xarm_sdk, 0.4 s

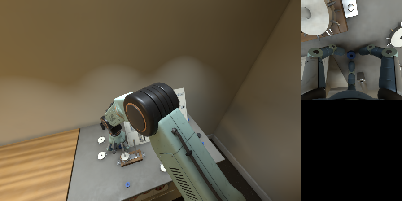R 465 250 863, 0 0 -100, 68 74 -1, 38, tips 0 -26 133, 23 13 133, -24 13 133. Base. Camera 54 184 1534, 74 -24 -63, -30 -95 0
arm.set_servo_cartesian([465.2, 250.4, 863.4, -179.7, -0.1, 137.4])
arm.set_gripper_position(227)
arm.move_thumb(0.0, -26.4, 132.9)
arm.move_index(23.5, 13.3, 133.1)
arm.move_middle(-24.0, 13.5, 132.9)
base.move(0.0, 0.0, 0.0)

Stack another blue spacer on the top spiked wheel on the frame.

arm.set_servo_cartesian([465.2, 250.5, 858.7, -179.7, -0.1, 137.4])
arm.set_gripper_position(11)
arm.move_thumb(0.0, -11.6, 132.7)
arm.move_index(9.5, 5.6, 132.9)
arm.move_middle(-9.8, 5.8, 132.7)
base.move(-0.1, 0.1, 0.0)
